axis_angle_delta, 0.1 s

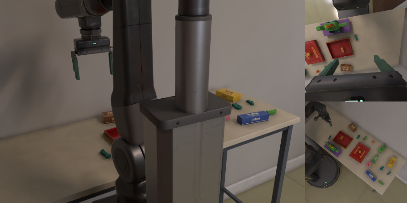R 438 12 1154, 0 0 -100, 0 100 0, 110. Base. Camera -554 246 1457, 84 -38 -38, -42 -91 -2

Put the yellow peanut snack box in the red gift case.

position: 0.1 -0.3 0.0; rotation: 0.91 0.34 -0.25 0.1
base: -0.2 -3.7 0.0
